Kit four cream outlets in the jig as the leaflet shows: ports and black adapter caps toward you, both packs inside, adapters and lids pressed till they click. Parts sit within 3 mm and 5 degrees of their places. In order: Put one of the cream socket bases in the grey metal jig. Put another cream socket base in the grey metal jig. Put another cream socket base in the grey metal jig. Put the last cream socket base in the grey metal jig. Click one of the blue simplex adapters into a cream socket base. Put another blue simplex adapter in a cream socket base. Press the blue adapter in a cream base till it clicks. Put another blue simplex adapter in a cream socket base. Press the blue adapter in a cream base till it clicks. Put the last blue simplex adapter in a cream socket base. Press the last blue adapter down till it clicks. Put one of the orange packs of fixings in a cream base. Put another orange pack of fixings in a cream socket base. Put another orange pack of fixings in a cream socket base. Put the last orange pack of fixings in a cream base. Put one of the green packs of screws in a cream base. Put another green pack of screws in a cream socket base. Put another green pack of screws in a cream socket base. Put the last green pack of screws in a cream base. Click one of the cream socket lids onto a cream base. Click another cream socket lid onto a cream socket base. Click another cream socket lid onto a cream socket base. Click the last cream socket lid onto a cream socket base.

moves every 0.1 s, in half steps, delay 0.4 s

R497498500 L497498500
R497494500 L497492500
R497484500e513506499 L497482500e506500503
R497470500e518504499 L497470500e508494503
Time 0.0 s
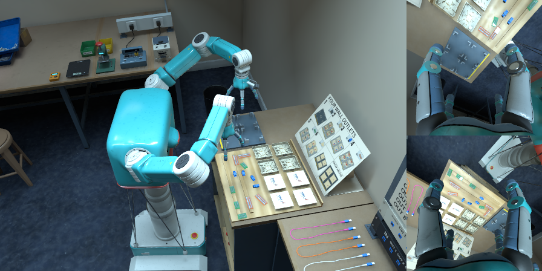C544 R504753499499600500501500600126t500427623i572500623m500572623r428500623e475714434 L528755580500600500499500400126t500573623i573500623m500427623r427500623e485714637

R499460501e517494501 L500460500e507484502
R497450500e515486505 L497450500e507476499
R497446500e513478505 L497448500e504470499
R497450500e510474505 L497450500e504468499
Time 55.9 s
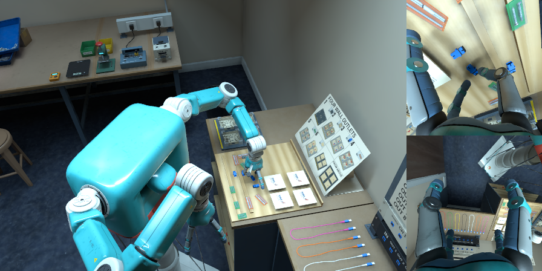C544 R483714379499600500546500589126t500427623i572500623m500572623r428500623e437693333 L538823518497600508408500461024t500518623i597500607m500481624r403500607e506750575

hold
hold
hold
L506502500
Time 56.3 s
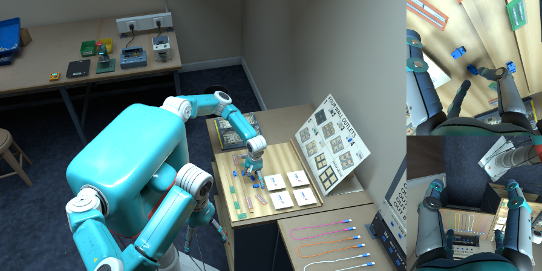C544 R483714379499600500546500589126t500427623i572500623m500572623r428500623e437693333 L538823518497600508408500461024t500518623i597500607m500481624r403500607e501758574

L511508501
L508518500499502499500
L503524500
L499522501500500500500
L497518500
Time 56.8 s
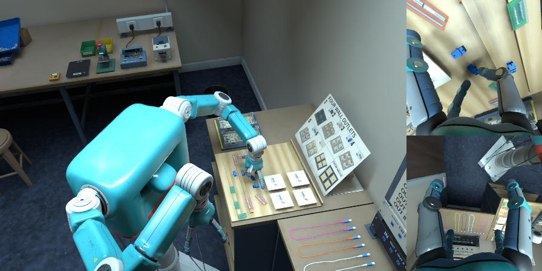C544 R483714379499600500546500589126t500427623i572500623m500572623r428500623e437693333 L539823518497600508408501461024t500518623i597500607m500481624r403500607e501759573

L497512500
L499506501
L499502501
hold
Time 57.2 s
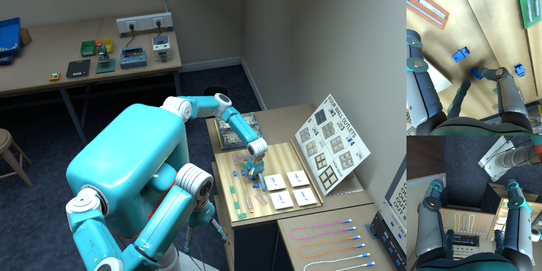C544 R483714379499600500546500589126t500427623i572500623m500572623r428500623e437693333 L540828518497600508408501462024t500518623i597500607m500481624r403500607e501761573

hold
Lt500495500i499500501m500505500r501500501
Lm500506500
Lt500494500m500506500
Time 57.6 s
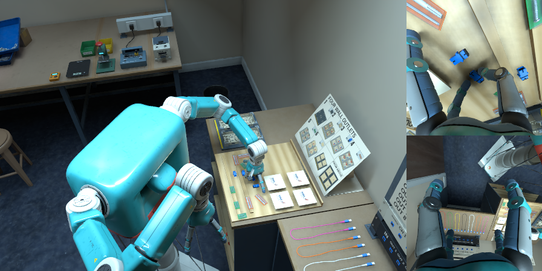C544 R483714379499600500546500589126t500427623i572500623m500572623r428500623e437693333 L540830518497600508408501462024t500518623i597500607m500481624r403500607e500762572

Lt500494499m500507499
Lt500494500m500507500
Lt500495500m500506500
Lt500498499m500504498
Lt500495496i499500501m500510494r501500501
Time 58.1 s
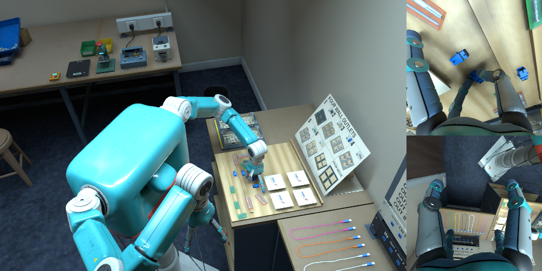C544 R483714379499600500546500589126t500427623i572500623m500572623r428500623e437693333 L540830518497600508408501462013t500513623i596500608m500487624r404500608e500762572

Li498500502r502500502
Lt500494497i497500502m500510495r503500502
Lt500494498i496500503m500509496r504500503
Lt500493497i496500503m500510495r504500503
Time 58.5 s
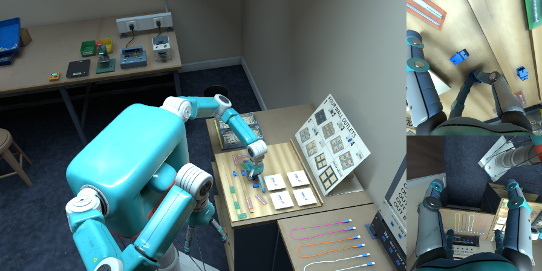C544 R483714379499600500546500589126t500427623i572500623m500572623r428500623e437693333 L540830518497600508408501462006t500510624i596500608m500490625r404500608e500762572

Lt500493496m500511493
Lt500492495i496500503m500513492r504500503
hold
Lt500490494i495500503m500515490r505500503
Li495500503r505500503
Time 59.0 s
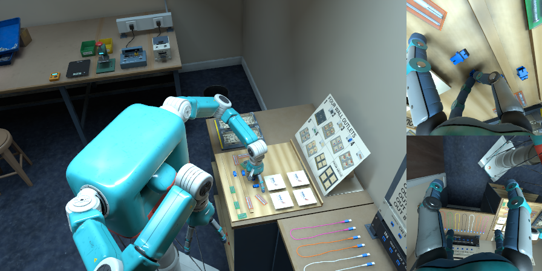C544 R483714379499600500546500589126t500427623i572500623m500572623r428500623e437693333 L540830518497600508408501462000t500507622i590500613m500494622r410500613e500762572

hold
Li497500502r503500502
L499496501i497500502r503500502
L499480501e497498503
L500458503500498500500i497500502r503500502
L498446515500490500500
